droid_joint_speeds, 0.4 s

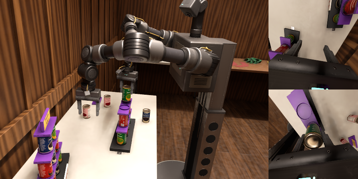R joints 110 -11 -105 95 -70 18 -51, 429 73 269, 0 0 -100, 92 -39 0, 52. L joints 107 24 -123 75 -69 21 42, 620 279 237, 0 0 -100, 99 -15 0, 75. Torso joints 751. Base. Camera 489 1242 750, -8 -92 -37, -100 7 6

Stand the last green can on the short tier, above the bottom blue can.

[-0.04, -0.01, -0.07, 0.01, 0.07, -0.05, 0.02, 0.62, 0.00, 0.00, 0.00, 0.00, 0.00, 0.00, 0.00, 0.31, 0.001, 0.000, 0.000, 0.000]
